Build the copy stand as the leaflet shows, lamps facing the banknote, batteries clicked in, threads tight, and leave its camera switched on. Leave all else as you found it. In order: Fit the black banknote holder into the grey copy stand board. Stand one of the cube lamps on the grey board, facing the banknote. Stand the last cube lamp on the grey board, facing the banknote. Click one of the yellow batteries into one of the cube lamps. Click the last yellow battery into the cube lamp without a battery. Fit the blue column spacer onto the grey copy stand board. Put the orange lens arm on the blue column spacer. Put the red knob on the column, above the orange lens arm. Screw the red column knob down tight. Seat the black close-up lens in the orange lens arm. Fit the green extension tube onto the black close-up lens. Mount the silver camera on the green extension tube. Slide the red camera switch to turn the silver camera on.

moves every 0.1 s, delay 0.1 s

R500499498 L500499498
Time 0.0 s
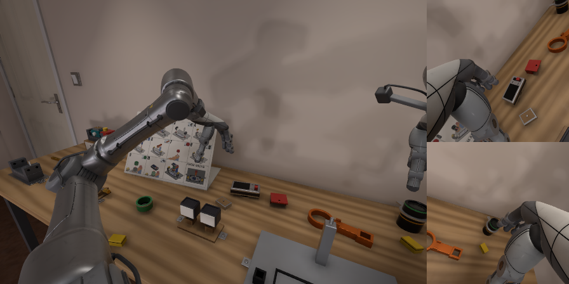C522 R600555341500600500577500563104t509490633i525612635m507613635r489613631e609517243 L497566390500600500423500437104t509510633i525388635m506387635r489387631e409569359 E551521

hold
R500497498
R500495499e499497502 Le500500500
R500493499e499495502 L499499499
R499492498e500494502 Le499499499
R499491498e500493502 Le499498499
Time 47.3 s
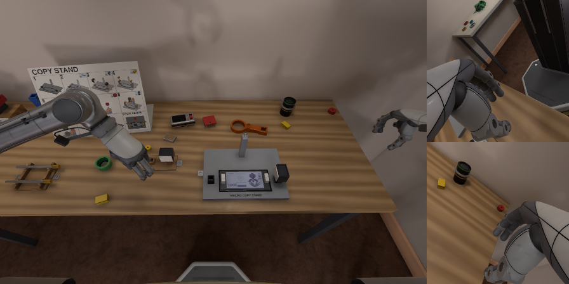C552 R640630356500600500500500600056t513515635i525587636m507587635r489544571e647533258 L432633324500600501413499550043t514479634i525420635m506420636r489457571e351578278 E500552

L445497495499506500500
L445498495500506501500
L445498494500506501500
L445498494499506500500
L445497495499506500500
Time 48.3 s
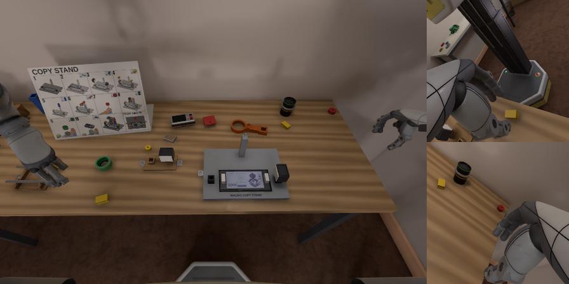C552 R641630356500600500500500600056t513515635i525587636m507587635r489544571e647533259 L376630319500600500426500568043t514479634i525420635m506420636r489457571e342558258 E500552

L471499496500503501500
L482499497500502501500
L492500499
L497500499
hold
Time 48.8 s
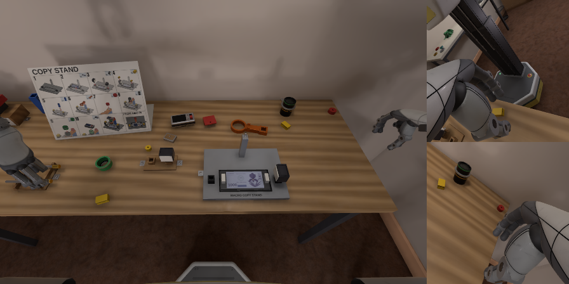C552 R641630356500600500500500600056t513515635i525587636m507587635r489544571e647533259 L367630318500600500428500570043t514479634i525420635m506420636r489457571e342557257 E500552

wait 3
L501500499
hold
hold
R501499499500501500500t501503500 L501499499500501500500
R509499499499501501500t501506500i500496500m500496500 L505500501500502500500
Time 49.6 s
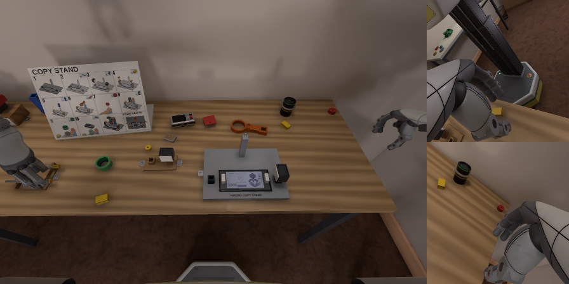C552 R641630356500600500500500600056t513515634i525587636m507587635r489544571e647533259 L367630318500600500429500570043t514479634i525420635m506420636r489457571e342557257 E500552

R519501500498502501500t501506500i500495500m500495500 L511501504500503500500t500502500i500498500m500498500
R534503502497503502500i500495500m500495500 L521502508500505500500t499505500i500494500m500494500e504511516
R545505502496504504500t500502500i500498500m500499500 L530503512500508500500t499506500i500493500m500493500
R552507500497504506500t501509498i500495499m500496499r500500499 L538504517500510500500
R552509499498505507500t500501500i500498500m500499500r500500501 L544505519500512499500
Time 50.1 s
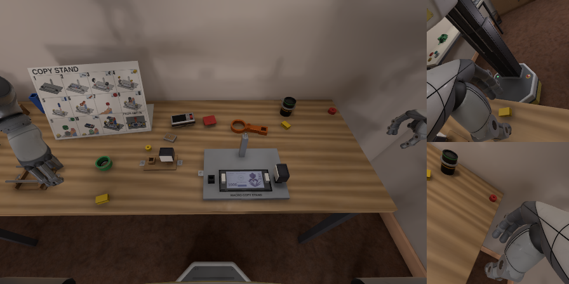C552 R659632357493600494505507600042t514523634i525581636m507582635r489544571e648539261 L380632324500600500438500578055t513484634i525413635m506413636r489457571e344565266 E500552

R549511495500505508500m500499500r500500501 L546506520500513500500
R543513491503505511500i500501500 L547506520500513500500e519517541
R529514486507505512500 L547505520501512499500e521506544
R513514484510504512500 L546505520501512499500e524505544
R494512483512503512500 L546506519500513500500e529506546
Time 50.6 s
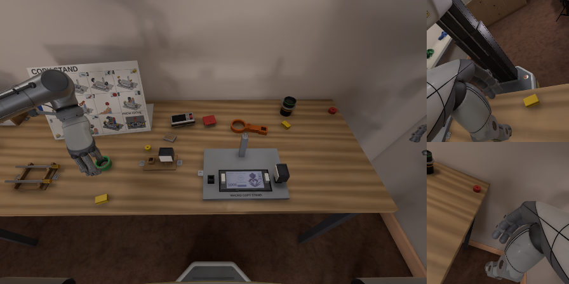C552 R677639352472596502512501599042t514522635i525580635m507581635r489544572e649553260 L405635335500600500458500591056t513485634i525413635m506412636r489457571e354573287 E500552

R478511484513503511500 L546506519500513500500e531503545
R464508486513502509500 L546505520501512499500e533497544
R455505489513501507500 L546505520501512499500e536501541
R449500494511501505500 L545505520501512499500e540498541
R447498499508501502500 L545507520500512500500e543498539
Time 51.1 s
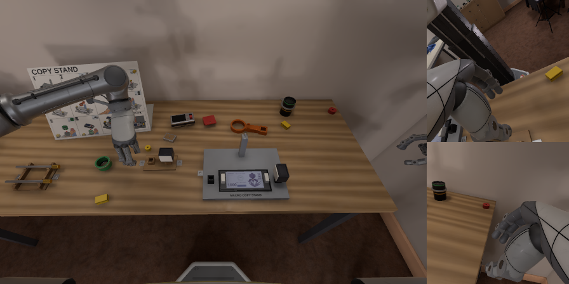C552 R658643347458587524517481597042t514522635i525580635m507581635r489544572e651554245 L430639347500600499480501598056t513485634i525413635m506412636r489457571e373573310 E500552

R447493506505500499500 L543507519500512500500e544495536
R449490511503499497500 L539508516501511499500e541498529
R451484518500499494500 L530508513501509499500
R455479523498500491500 L521509508501506500500
R460476528495500488500 L511507505501503500500
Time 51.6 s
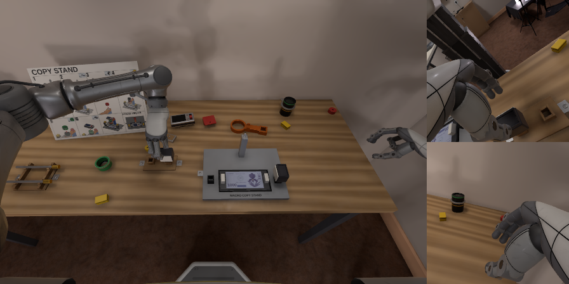C552 R632638355465590527515477596042t514522635i525580635m507581635r489544572e650563237 L449643355500600499498501600056t513485634i525413635m506412636r489457571e392574324 E500552

R466476531492500487500e498506534 L504506502
R472475534490500486500e497500544
R478476534490500486500e495499548
R485477532489501487500e492502550
R488478529489501488500
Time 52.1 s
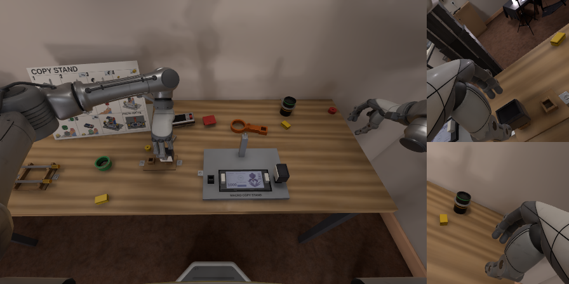C552 R620626372489599510511492599042t514522635i525580635m507581635r489544572e649564258 L451645356500600499499501600056t513485634i525413635m506412636r489457571e394575324 E500552

R491483522492500490500
R495488515494500493500
R497493507497500496500
hold
hold
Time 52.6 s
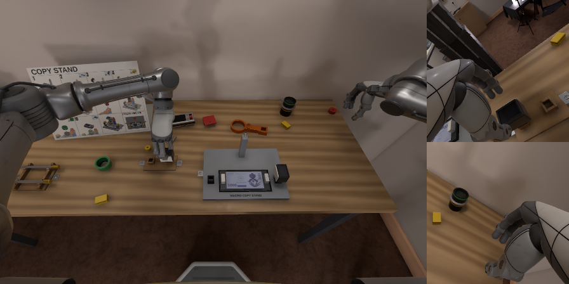C552 R618622379500600500511500599042t514522635i525580635m507581635r489544572e646565269 L451645356500600499499500600056t513485634i525413635m506412636r489457571e394575324 E500552

hold
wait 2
R500499499
R501499499 L498499499
R500499499
hold
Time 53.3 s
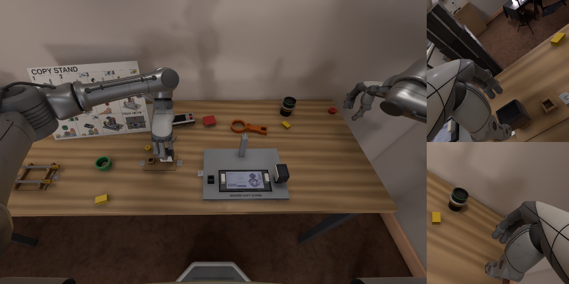C552 R618622379500600500511500599042t514522635i525580635m507581635r489544572e645565269 L450645356500600499499501600056t513485634i525413635m506412636r489457571e394575324 E500552

hold
L499503500
L499508500t500497500i500502500m500502500
L498514499t501494500i500505500m500505500
L498519499501500500500m500505500
